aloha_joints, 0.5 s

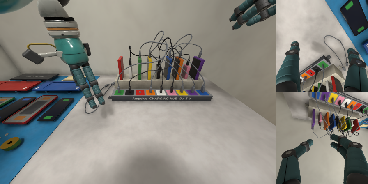R joints 86 100 -76 128 68 -39 -44, 500 -281 283, 72 26 -64, -34 94 0, 47, tips 0 -33 145, 12 31 147, -12 31 147. L joints 65 48 -50 104 74 -100 -72, 448 163 100, 1 0 -100, 70 71 0, 126, tips 0 79 144, 12 -71 150, -12 -77 147. Torso joints 483. Base. Head 0 33. Camera 197 0 258, 84 0 -54, 0 -100 0
[1.128, 0.840, -0.878, 1.808, 1.285, -1.738, -1.265, 1.00, 0.000, 0.079, 0.144, 0.012, -0.071, 0.150, -0.012, -0.077, 0.147, 1.496, 1.745, -1.320, 2.242, 1.181, -0.673, -0.760, 0.37, 0.000, -0.033, 0.145, 0.012, 0.031, 0.147, -0.012, 0.031, 0.147, 0.483, 0.000, 0.000, 0.000, -0.001, 0.576]

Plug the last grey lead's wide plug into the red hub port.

[1.128, 0.840, -0.878, 1.808, 1.285, -1.738, -1.265, 0.60, 0.000, 0.034, 0.151, 0.012, -0.058, 0.154, -0.012, -0.058, 0.154, 1.496, 1.745, -1.320, 2.242, 1.181, -0.673, -0.760, 0.37, 0.000, -0.033, 0.146, 0.012, 0.032, 0.147, -0.012, 0.032, 0.147, 0.483, 0.000, 0.000, 0.000, -0.002, 0.575]
